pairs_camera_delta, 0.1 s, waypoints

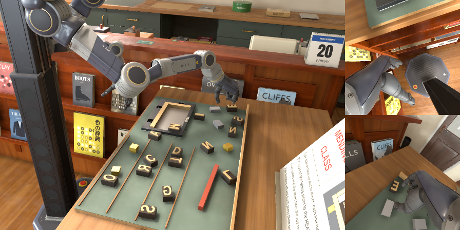R 223 -59 1242, -2 73 68, 100 0 3, 32, tips 15 14 124, 15 79 125, 7 44 74, -10 40 66, -22 39 59. L -267 -65 1384, -56 79 25, -82 -50 -27, 96, tips 15 12 123, 21 -106 124, 4 -106 125, -13 -107 122, -28 -104 102. Base. Camera 645, 3 -86 -51

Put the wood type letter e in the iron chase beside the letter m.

R: position x=+28 y=+1 z=+20 rotation rx=+2.0 ry=-1.4 rz=-1.4 grip=-1 thumb thumb_x=+0 thumb_y=+0 thumb_z=+0 index index_x=+0 index_y=-1 index_z=+0 middle middle_x=+0 middle_y=+0 middle_z=+0 ring ring_x=+0 ring_y=+0 ring_z=+0 little little_x=+0 little_y=+0 little_z=+0 | L: position x=-1 y=+0 z=+0 rotation rx=+0.2 ry=+0.2 rz=-0.4 | base forward=+1 left=+0 turn_left=+0.0
